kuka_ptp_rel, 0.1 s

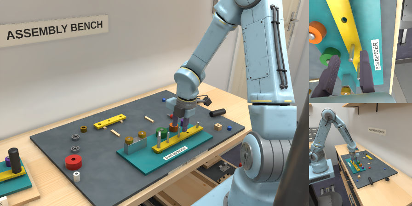R joints 38 26 27 134 -36 29 -84, 404 -92 87, 0 0 -100, -100 -1 0, 36. Torso joints 497. Base. Camera -161 614 622, 64 -63 -44, -68 -73 5

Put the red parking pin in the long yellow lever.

PTP_REL {A1 0.83, A2 -0.26, A3 0.60, A4 -1.96, A5 0.64, A6 2.35, A7 -1.51}
GRIP(27.6)
